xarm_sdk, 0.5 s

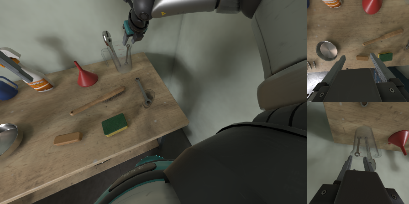R 599 -118 183, 68 17 -71, -18 98 7, 35. L 410 261 234, 0 0 -100, 0 -100 0, 80. Camera 75 -27 434, 51 -21 -83, -39 -92 0
right.set_servo_cartesian([599.0, -117.7, 183.5, 174.4, 44.5, -173.7])
right.set_gripper_position(368)
left.set_servo_cartesian([409.6, 260.6, 234.4, 180.0, 0.0, 0.0])
left.set_gripper_position(850)

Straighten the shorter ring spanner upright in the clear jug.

right.set_servo_cartesian([614.9, -116.3, 167.7, 176.6, 44.7, -171.0])
